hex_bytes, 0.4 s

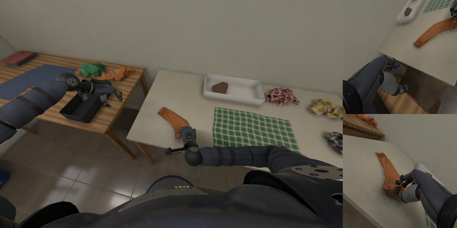R 70 618 280, -1 95 30, -1 -30 95, 0, tips 17 46 121, 29 58 126, 4 59 126, -12 51 122, -28 53 109. L -320 493 424, 1 100 0, -72 0 -69, 50, tips 15 -14 125, 21 -79 125, 4 -79 125, -13 -80 122, -27 -82 109. Base. Head -8 55. Camera 1468, 0 82 57, 100 0 0

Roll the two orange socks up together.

80188E7A7AB67F97D8FFF8008008008008008008008008008008008008008008008008008008008008007AB800800800800800800800800800800800800800800800800800800800800
